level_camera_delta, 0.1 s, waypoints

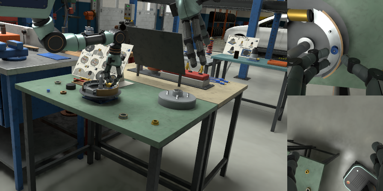R 159 85 682, 44 90 9, -31 25 -92, 126, tips 0 -75 146, 12 74 147, -12 74 147. L -135 372 1340, -5 100 5, 81 7 -59, 20, tips 0 19 146, 12 -18 147, -12 -18 147. Base. Camera 490, 3 31 95, 100 -8 0

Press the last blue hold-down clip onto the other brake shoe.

R501500501i500500500m500500500 L502500501499500500499t500501500i500500500m500500500 B500500500
